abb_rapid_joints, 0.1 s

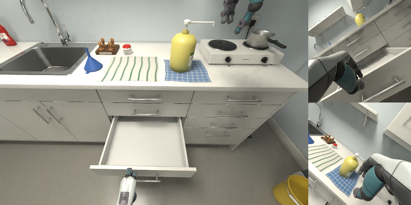R joints 138 65 -77 118 77 -78 45, 700 -256 1216, 17 3 -99, 97 16 17, 49, tips 21 23 153, 30 93 155, 6 93 154. L joints 20 47 -64 130 -65 -69 92, 386 101 611, 56 -3 -83, -83 0 -56, 12, tips 21 -37 153, 27 -69 154, 4 -69 154. Torso joints 366. Base. Head 0 46. Camera 237 0 1317, 69 0 -72, 0 -100 0
T_ROB_R: MoveAbsJ [138.4,64.7,-76.5,117.7,76.9,-78.0,45.2], vmax, fine, tool0;
T_ROB_R: g_MoveTo 49.3;
T_ROB_R: Set_thumb [21.0,23.2,153.0];
T_ROB_R: Set_index [29.8,92.8,154.6];
T_ROB_R: Set_middle [5.9,92.9,154.3];
T_ROB_L: MoveAbsJ [19.6,46.8,-63.8,130.3,-65.0,-68.7,91.6], vmax, fine, tool0;
T_ROB_L: g_MoveTo 12.0;
T_ROB_L: Set_thumb [20.8,-36.9,153.3];
T_ROB_L: Set_index [27.4,-69.1,153.9];
T_ROB_L: Set_middle [4.4,-69.3,154.4];
Set_torso [366.3];
Set_base [0.0,0.0,0.0];
Set_head [0.1,46.0];

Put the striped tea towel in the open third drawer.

T_ROB_R: g_MoveTo 49.4;
T_ROB_R: Set_thumb [21.2,23.1,153.0];
T_ROB_R: Set_index [29.7,92.9,154.6];
T_ROB_R: Set_middle [5.9,93.1,154.2];
T_ROB_L: MoveAbsJ [23.3,48.6,-61.2,135.8,-55.0,-69.4,84.6], vmax, fine, tool0;
T_ROB_L: g_MoveTo 23.8;
T_ROB_L: Set_thumb [20.8,-31.9,153.3];
T_ROB_L: Set_index [29.4,-79.1,154.9];
T_ROB_L: Set_middle [5.5,-79.3,154.4];
Set_base [0.1,-0.1,0.0];
Set_head [0.2,46.0];
